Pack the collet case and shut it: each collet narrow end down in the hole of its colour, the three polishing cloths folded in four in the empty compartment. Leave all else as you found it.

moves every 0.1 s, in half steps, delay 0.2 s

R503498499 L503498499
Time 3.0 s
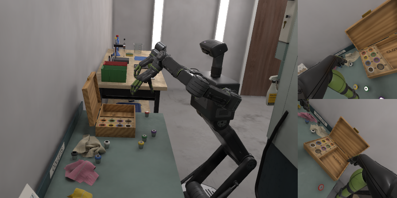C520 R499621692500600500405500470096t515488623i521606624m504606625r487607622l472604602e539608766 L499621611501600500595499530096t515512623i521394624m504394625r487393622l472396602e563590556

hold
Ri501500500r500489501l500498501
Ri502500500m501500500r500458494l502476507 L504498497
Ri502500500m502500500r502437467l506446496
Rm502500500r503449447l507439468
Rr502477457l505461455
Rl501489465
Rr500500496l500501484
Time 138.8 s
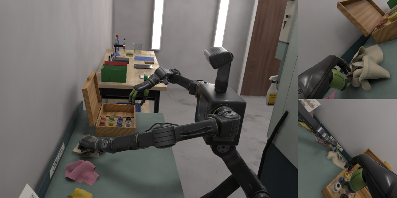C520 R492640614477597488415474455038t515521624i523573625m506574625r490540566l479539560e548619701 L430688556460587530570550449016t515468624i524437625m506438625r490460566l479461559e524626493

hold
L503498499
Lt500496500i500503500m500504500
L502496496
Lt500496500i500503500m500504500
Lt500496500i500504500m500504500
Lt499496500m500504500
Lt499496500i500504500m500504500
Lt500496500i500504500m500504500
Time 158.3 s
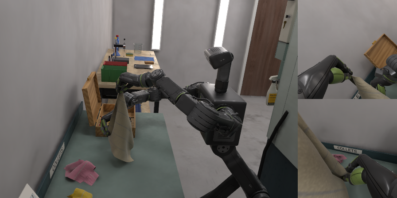C520 R459664561509577437401500485000t513540625i523547625m507551626r490540559l479540554e518639661 L473601553449582526574557464000t514457625i524450626m507451627r490457556l478458551e554589466

R505478537507502504500r499501499 L506498489497494496500
R506474544509502505500i495485492l500501499 L506498485497494494500
R507470549512502504500r500501499 L507500483497494494500
R511462551513502505500r500501499 L508500481497492494500
R515456549514502508500i494486493 L511502479496490491500
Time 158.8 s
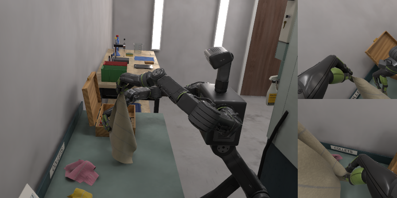C520 R459659570506581442401498487000t514540625i524547625m507551626r490542557l478542551e520635668 L474601550451585522577553466000t514457625i524450626m507451627r490457556l478458551e555589466

R521450541516500509500r500501499 L518508471497490489500
R526448532520498509500 L523512467497490489500
R530444525523498508500 L525514466496488486500
R532444522521500507500 L524514468496488486500e518494492
R533444523520500509500 L526514469496490486500
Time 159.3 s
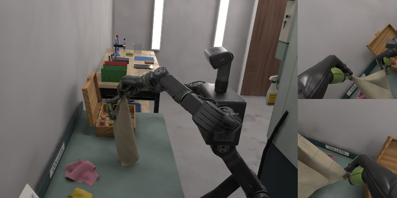C520 R464647582499590456401492487000t514540625i524547624m507551626r490543556l478542551e522625674 L478604542458589515585545472000t514457625i524450626m507451627r490457556l478458551e559589463

R536444522522498510500 L527516471496490486500
R540446519522498510500 L528516474496488486500
R542448516520498509500 L529516475496488486500t505463482
R547452514519500508500 L530516478497490489500
R552456510516500509500 L532516483498490492500
